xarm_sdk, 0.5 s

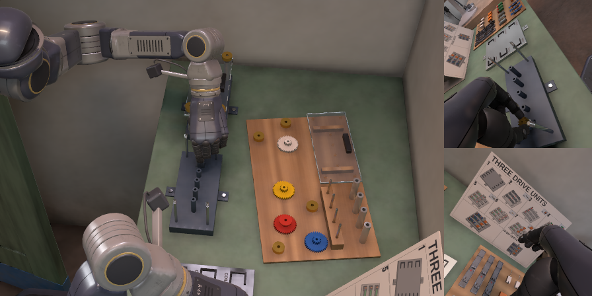R 491 -240 305, 0 0 -100, 100 0 0, 96, tips 15 -12 123, 21 106 124, 4 106 125, -13 107 122, -28 104 102. L 410 260 59, 0 1 -100, -16 99 1, 3, tips 15 -34 124, 16 -58 125, 7 -45 64, -10 -42 58, -22 -41 52. Base. Camera 523 -634 1166, -5 64 -77, 100 9 1
right.set_servo_cartesian([491.4, -239.6, 305.2, -179.9, -0.1, 90.0])
right.set_gripper_position(850)
right.move_thumb(14.9, -12.0, 123.1)
right.move_index(21.1, 105.6, 124.2)
right.move_middle(3.9, 106.3, 125.3)
right.move_ring(-12.5, 106.7, 121.6)
right.move_little(-28.2, 104.4, 102.2)
left.set_servo_cartesian([410.5, 260.3, 58.7, 179.5, 0.1, -170.8])
left.set_gripper_position(22)
left.move_thumb(15.1, -33.6, 124.3)
left.move_index(15.9, -57.6, 125.3)
left.move_middle(6.8, -44.7, 64.2)
left.move_ring(-10.3, -41.7, 57.9)
left.move_little(-21.8, -41.4, 52.2)
base.move(0.0, 0.0, 0.0)

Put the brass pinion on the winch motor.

right.set_servo_cartesian([491.3, -239.5, 305.2, -180.0, -0.1, 90.0])
left.set_servo_cartesian([411.4, 260.1, 54.2, 179.5, 0.1, -170.8])
left.set_gripper_position(20)
left.move_thumb(14.7, -32.3, 124.2)
left.move_index(15.6, -58.5, 125.0)
left.move_middle(6.8, -44.6, 64.0)
left.move_ring(-10.3, -41.3, 58.3)
left.move_little(-21.3, -41.0, 52.4)
base.move(0.0, -0.1, 0.0)
